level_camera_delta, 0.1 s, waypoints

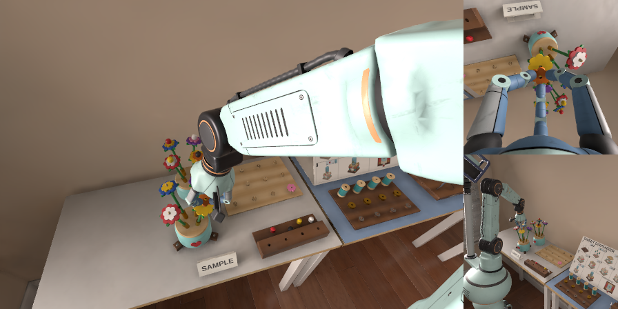R -64 460 302, -23 96 14, -90 -26 34, 20, tips 0 -17 146, 16 9 146, -16 9 146. Base. Head -16 46. Camera 1533, 0 72 70, 100 0 0

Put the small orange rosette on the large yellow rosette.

R494521501499500500486t500510496i487493493m514492493 B500500500 E500500
